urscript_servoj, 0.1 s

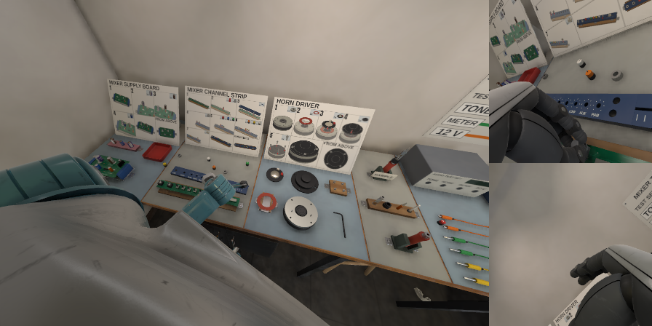R joints 9 44 20 106 121 -59 36, 438 -300 448, 0 100 10, 100 0 2, 96, tips 15 -12 123, 21 106 124, 4 106 125. L joints -13 12 -8 123 -32 -97 76, 305 343 52, 2 6 -100, -33 -94 -6, 1, tips 15 -37 123, 24 -52 125, 6 -54 125. Torso joints 429. Base. Head 35 50. Camera 96 44 641, 53 37 -77, 57 -82 0
servoj([0.1641, 0.7656, 0.3518, 1.8457, 2.1165, -1.0256, 0.6360]) # right
rq_move(0) # right
set_thumb([0.015, -0.012, 0.123]) # right
set_index([0.021, 0.106, 0.124]) # right
set_middle([0.004, 0.106, 0.125]) # right
servoj([-0.2348, 0.2068, -0.1417, 2.1459, -0.5513, -1.6982, 1.3270]) # left
rq_move(252) # left
set_thumb([0.015, -0.037, 0.123]) # left
set_index([0.024, -0.052, 0.125]) # left
set_middle([0.006, -0.054, 0.125]) # left
set_torso([0.429])
set_base([0.000, 0.000, 0.0000])
set_head([0.6110, 0.8720])

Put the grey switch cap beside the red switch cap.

servoj([-0.2350, 0.2067, -0.1419, 2.1426, -0.5509, -1.6954, 1.3286]) # left
rq_move(254) # left
set_index([0.024, -0.053, 0.125]) # left
set_head([0.6121, 0.8722])
